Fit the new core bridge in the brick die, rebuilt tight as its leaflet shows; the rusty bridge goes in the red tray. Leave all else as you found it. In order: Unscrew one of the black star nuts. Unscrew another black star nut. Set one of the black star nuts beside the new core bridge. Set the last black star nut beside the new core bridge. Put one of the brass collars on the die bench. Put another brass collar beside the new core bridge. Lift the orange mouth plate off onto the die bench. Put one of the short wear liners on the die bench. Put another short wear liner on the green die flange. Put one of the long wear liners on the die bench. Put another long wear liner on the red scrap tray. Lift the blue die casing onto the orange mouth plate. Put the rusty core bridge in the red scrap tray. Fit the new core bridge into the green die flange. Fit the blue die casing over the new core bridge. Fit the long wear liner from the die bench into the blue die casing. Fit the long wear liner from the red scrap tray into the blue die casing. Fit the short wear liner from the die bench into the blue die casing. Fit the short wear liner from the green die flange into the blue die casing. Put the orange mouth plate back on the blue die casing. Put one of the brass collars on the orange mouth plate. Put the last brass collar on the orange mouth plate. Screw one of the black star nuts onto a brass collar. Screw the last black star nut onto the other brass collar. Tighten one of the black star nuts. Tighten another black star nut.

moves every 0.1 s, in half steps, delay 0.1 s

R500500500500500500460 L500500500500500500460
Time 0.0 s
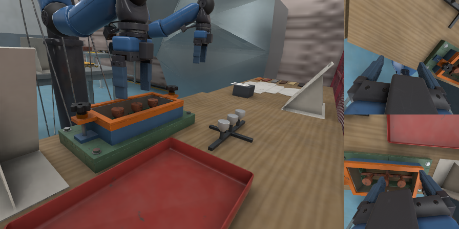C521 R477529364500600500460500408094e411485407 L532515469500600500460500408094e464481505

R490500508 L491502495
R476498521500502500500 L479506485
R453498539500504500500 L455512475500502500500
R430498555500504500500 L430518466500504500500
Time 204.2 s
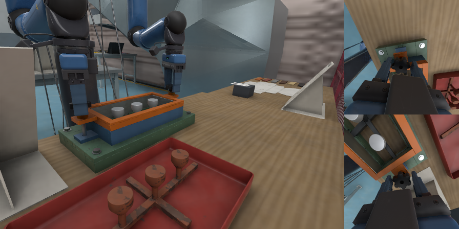C521 R446539354501600500548500412054e386489407 L501539422500600500566500425054e456490487

L500498500500396500500
R500500500500500500500 L500500500499418498500
L500500500499460498500
hold
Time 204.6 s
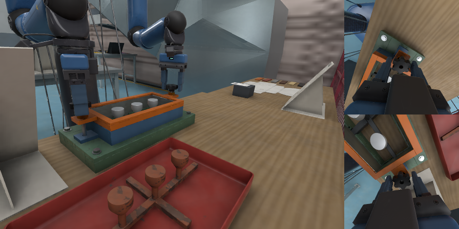C521 R446539354500600500548500412054e386489407 L501539422500600500596500473054e456490488

hold
R500498500500500500460 L500500500500502500460
R500498500500500500460 L500500500500500500460
R500500500500500500460 L500500500500500500460
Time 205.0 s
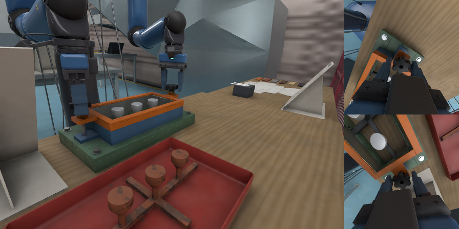C521 R446539354500600500548500412054e386489407 L501539422500600500596500473054e456490488

hold
R500500500500500500460 L500500500500500500460
R500500500500500500490 L500500500500500500490
R500500500500522500490 L500500500500524500490
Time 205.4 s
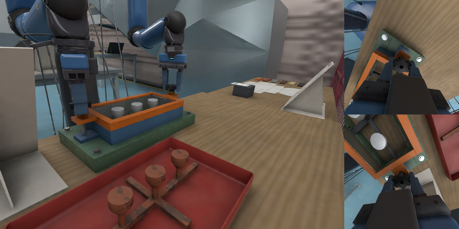C521 R446539354500600500548500412042e386489407 L501539422500600500596500473042e456490488

R500500500500564500490 L500500500500568500490
R500500500500592500500 L500500500500596500500
R500500500500598500500 L503500500500604500500
R500500500500598500500 L503500500500604500500
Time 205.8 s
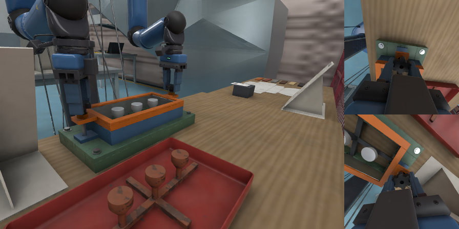C521 R446539354500600500491500400042e386489407 L500539422500600500561500421042e456490488

R500500500500600500500 L502500499500606500500
R500500500500602500500 L502500499500606500500
R500500500500600500500 L503500498500606500500
R500500500500600500500 L503500498500606500500
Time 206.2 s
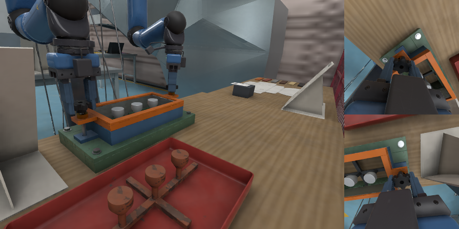C521 R446539354500600500424500434042e386489407 L500539422500600500486500401042e456490488

R500500500500600500500 L503500498500606500500
R500500500500600500500 L503500498500606500500
R500500500500600500500 L503500498500606500500
R500500500500600500500 L502500496500606500500
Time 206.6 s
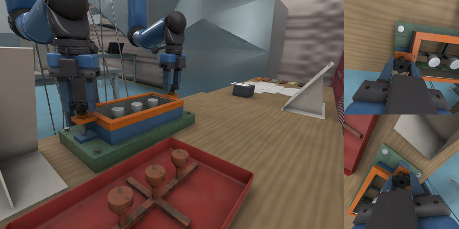C521 R446539354500600500400500505042e386489407 L501539422499600500418500442042e456490488

R500500500500600500500 L502500496500606500500
R500500500500600500500 L502500496500606500500
R500500500500600500500 L502500496499606498500
R500500500500598500500 L501500494499604498500
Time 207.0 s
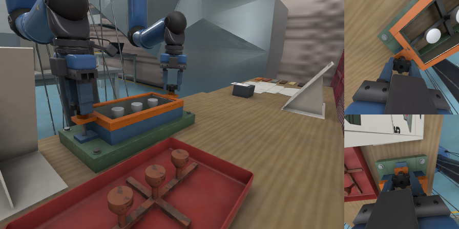C521 R446539354500600500431500573042e386489406 L501539422500600500402500519042e456490488

R500500500500598500500 L501500494500604500500
R500500500500600500500 L499500496499606498500
R500500500500600500500 L499500496499606498500
R500500500500600500500 L499500496500606500500
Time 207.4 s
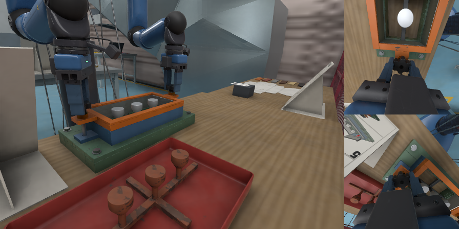C521 R446539354500600500500500600042e386489406 L501539422500600501445500583042e456490488

R500500500500600500500 L499500496500606500500
R500500500500578500500 L498500497499606498500
R500500500500538500500 L498500497500606500500
L498500497500606500500
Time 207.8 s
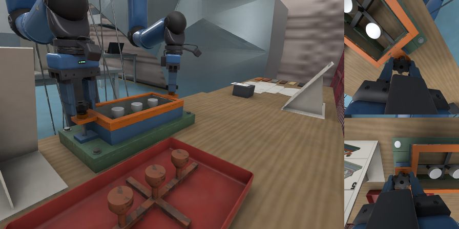C521 R446539354500600500552500585042e386489407 L501539422500600500522500598042e456490488

L499500498500606500500
R500500500500500500514 L499500498500582500515
R500500500500500500512 L499500498500540500512
hold
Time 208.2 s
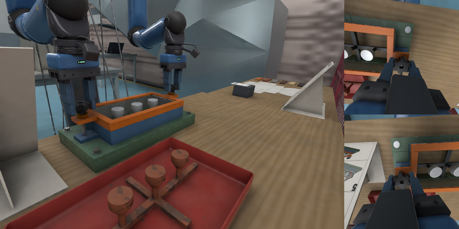C521 R446539354500600500552500585042e386489406 L501539422500600500572500570042e456490488

hold
hold
hold
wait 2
R500498500500458500500 L500498500500456500500
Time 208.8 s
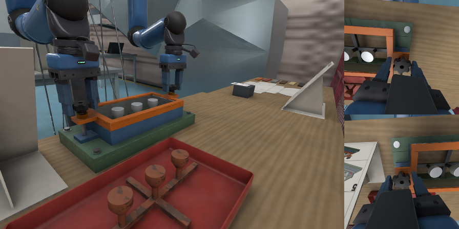C521 R446539354500600500552500585054e386489406 L501539422500600500572500570054e456490487

R500498500500414500500 L500498500500410500500
R500500500500400500500 L500500500500396500500
R500500500500400500500 L500500500500394500500
R500500500500400500500 L500500500500394500500
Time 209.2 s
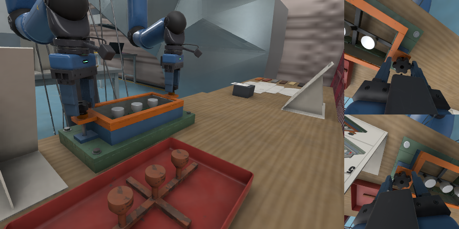C521 R446539354500600500494500600054e386489406 L501539422500600500517500599054e456490487

R500500500500400500500 L498500501500394500500
R500500500500400500500 L498500501500394500500
R500500500500400500500 L500500500500394500500
R500498500500402500500 L500498500500394500500
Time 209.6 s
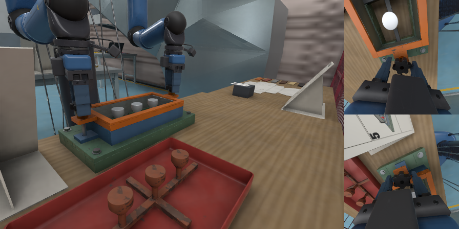C521 R446539354500600500427500568054e386489406 L501539422500600500440500580054e456490487

R500498500500402500500 L500498500500396500500
R498500501500400500500 L500500500500396500500
R498500501500400500500 L500500500500394500500
R500500500500400500500 L500500500500394500500
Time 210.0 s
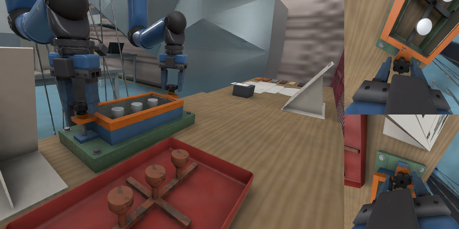C521 R446539354500600500400500499054e385489407 L501539422500600500401500513054e457490487

R500500500500400500500 L500500500500394500500
R500500500500400500500 L500500500500396500500
R500500500500402500500 L500500500500396500500
R500498500498400501500 L500498500500394500500
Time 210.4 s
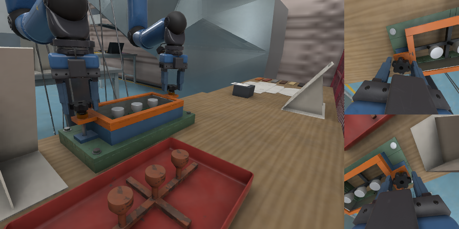C521 R446539354501600500428500430054e385489407 L501539422500600500422500438054e457490487

R500498500498400501500 L500498500500394500500
R500500500501400502500 L500500500500394500500
R500500500501400502500 L500500500500394500500
R500500500500402500500 L500500500500394500500
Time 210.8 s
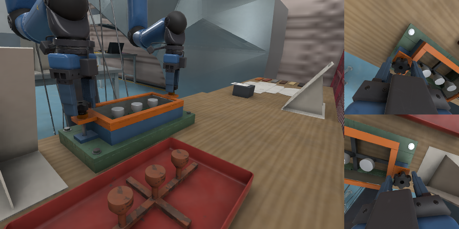C521 R446539354500600500496500400054e386489407 L501539422499600500492500400054e457490487

R500500500500408500500 L500500500500396500500
R500500500500442500500 L498500501499396498500
L498500501499394498500
L500498500500394500500
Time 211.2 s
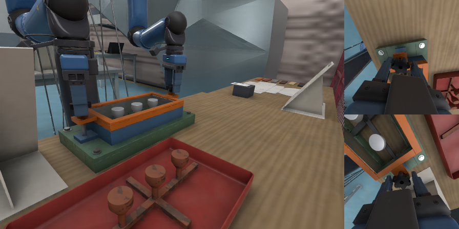C521 R446539354500600500548500412054e386489407 L501539422500600500566500425054e456490488

R500498500500500500500 L500498500500402500500
L500500500500440500500
R500500500 L500500500500480500500
hold
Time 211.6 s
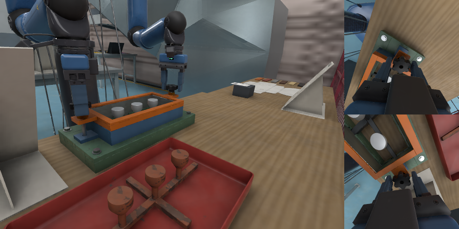C521 R446539354500600500548500412054e386489407 L501539422500600500596500472054e456490487

R500500500500500500460 L500500500500500500460
R500500500500500500460 L500500500500500500460
R500500500500500500460 L500500500500500500460
L500500500500500500460
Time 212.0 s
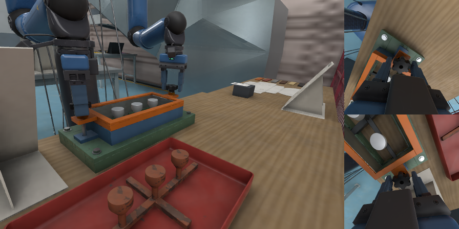C521 R446539354500600500548500412054e386489407 L501539422500600500596500473044e456490487

R500498500500500500460 L502500499500500500490
R500498500500500500490 L502500499500500500490
R500498500500508500490 L500500500499508498490
R500498500500542500490 L500500500500546500500
